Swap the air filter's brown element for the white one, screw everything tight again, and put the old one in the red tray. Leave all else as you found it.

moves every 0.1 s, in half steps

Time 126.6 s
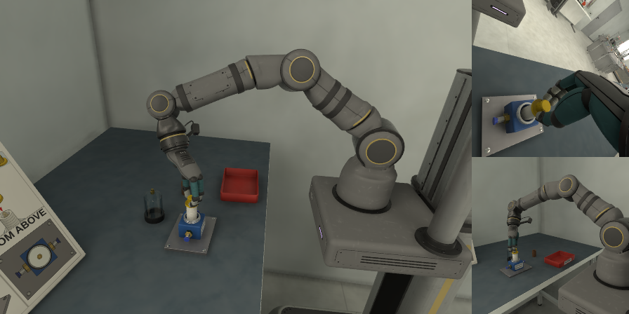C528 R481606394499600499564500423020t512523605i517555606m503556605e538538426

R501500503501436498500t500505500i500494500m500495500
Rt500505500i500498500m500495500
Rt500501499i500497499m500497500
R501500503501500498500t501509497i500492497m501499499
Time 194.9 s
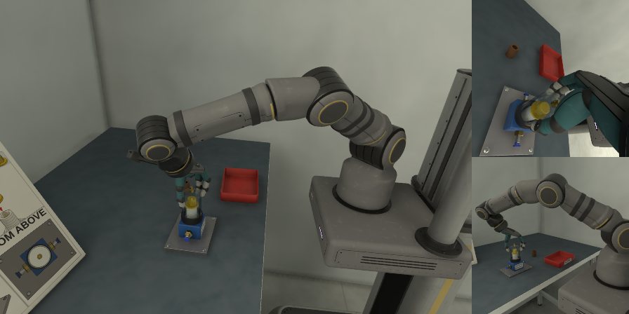C528 R481606395500600500554500584052t512506605i519571606m504570606e544541387

Rt501498500i499503500
R499500502500488500500t500501500
R499500502500470500500t500501500
R499500502500436500500t500501500
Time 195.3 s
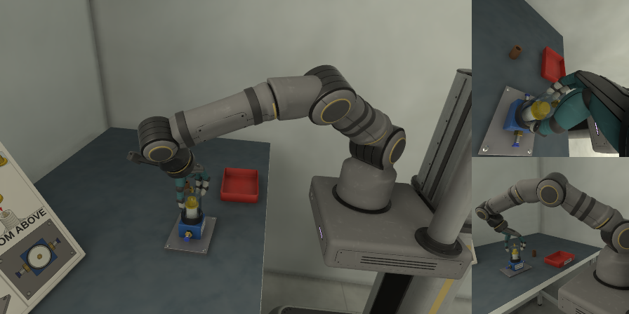C528 R481606395500600500547500588054t513506605i518572606m504572605e545540387

R499498502500400500500
R500498500500372500500
R502498501500356500500
R503498499500348500500
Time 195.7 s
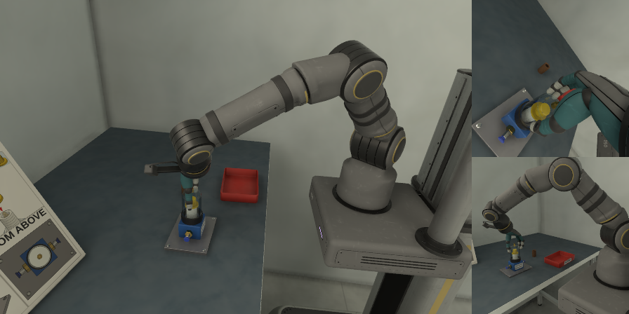C528 R481606395500600500484500599054t513506605i518572606m504572605e556529388

R501500498500346500500
R502500497500346500500
R502500497500348500500
R504500498500362500500
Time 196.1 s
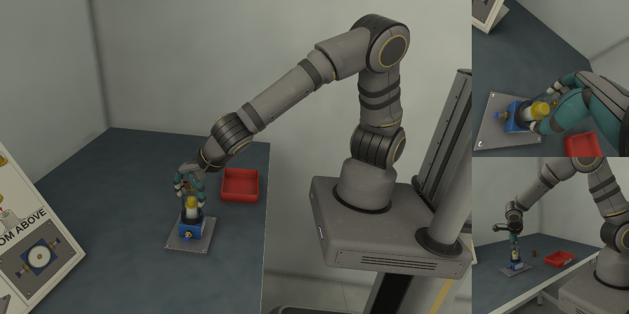C528 R481606394501600500417501555054t513506605i518572606m504572605e567518398

R503500499499378502500
R503498499499392502500
R501498503499404502500
R498496503499414502500
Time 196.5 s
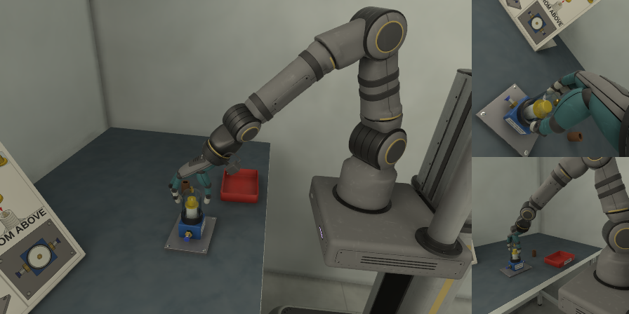C528 R482607394502600500400502499054t513506605i518572606m504572605e570514409

R497496505499422502500
R495494504498426503500e483504571
R496496502497418501500
R496494500497400501500
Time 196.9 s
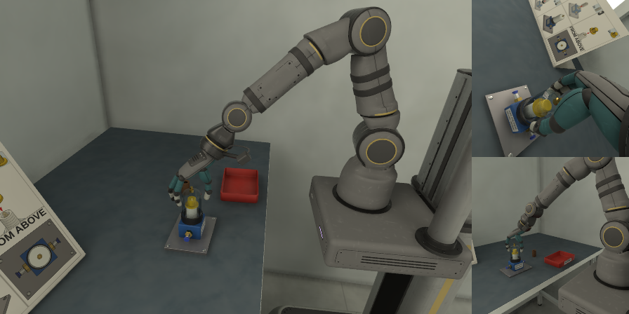C528 R482607394502600502409502458054t513506605i518572606m504572605e567514419

R496494500495382502500
R496490500493366501500
R496490500493356501500
R496492502493350501500
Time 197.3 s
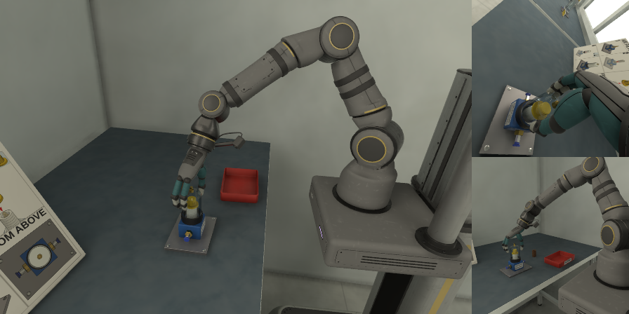C528 R482606394500600502458502409054t513506605i518572606m504572605e558521434

R498496503494348499500
R499500506497348498500
R501502507498356499500t500503500i500497500m500496500
R501502507499378497500t500509500i500491500m500490500
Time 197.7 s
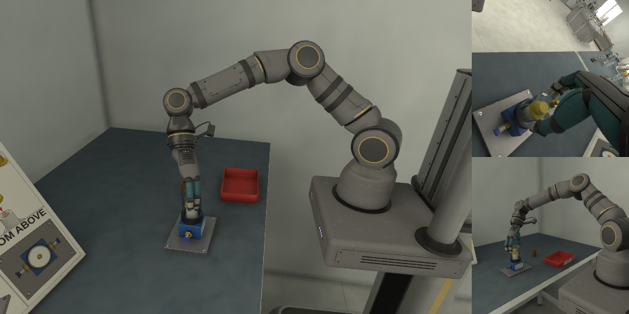C528 R481606394499600500537500407051t513507605i518571606m504571606e543536438

R502502505499406497500t500511500i500489500m500488500
R502500505499442497500t500501500i500499500m500499500
Rt500508499i500496499m500499499
R502500504501488498500t501519496i500489498m500496498
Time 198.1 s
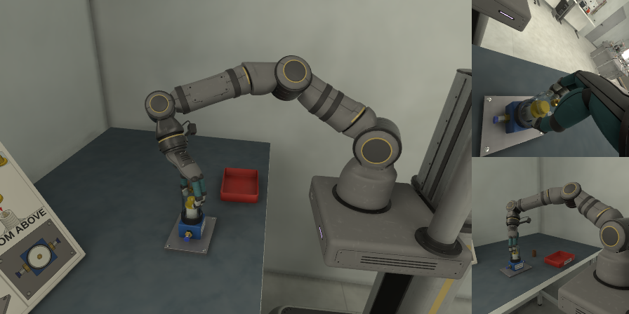C528 R481606394500600499564500424041t513512605i517566605m504565605e536544434

Rt502529492i500481496m500491497
hold
Rt502529491i499479495m500488497
R502498501500504500500
R502498501500518500500
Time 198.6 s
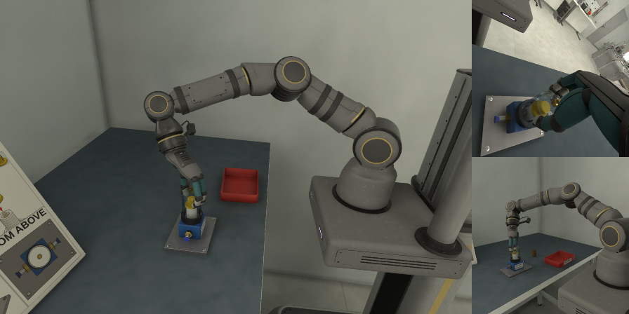C528 R482606394500600500565500424038t513514604i518565605m503564605e536544434

R500498500500542500500t502525494i499483496m501491498
R500498500500576500500t502521495i499486497m501492498
R500498500500606500500
R500498500500628500500
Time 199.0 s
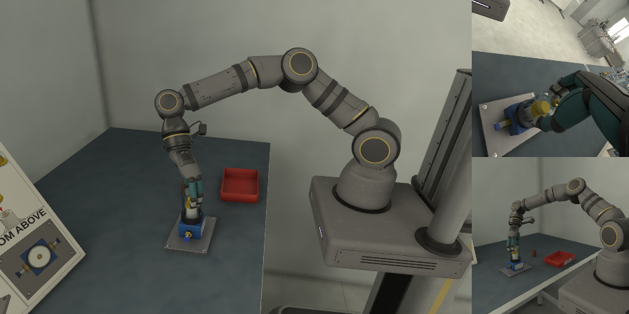C528 R482606394500600500538500407038t512513604i518565605m503564605e541538438

R500498500500630500500
R499498502500616500500t502524495i500485497
R499498502500596500500t503528493i500483496m500491498
R499498502499582502500t504531491i500481495
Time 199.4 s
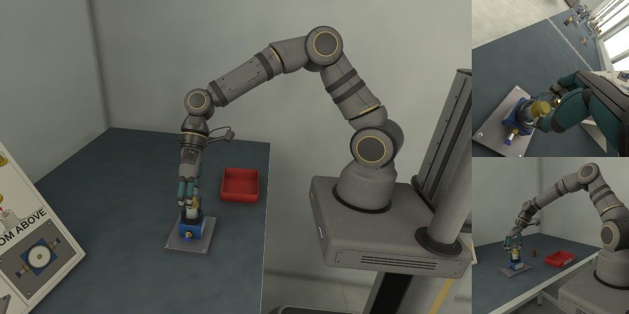C528 R482606394501600500474500403038t512513604i518564605m503563605e553526438

R499498502499574502500m501490497
R499498502500570500500
R499498502500570500500t503522495i498487497m501493498
R499498502500570500500t505524494i498486497m500492498
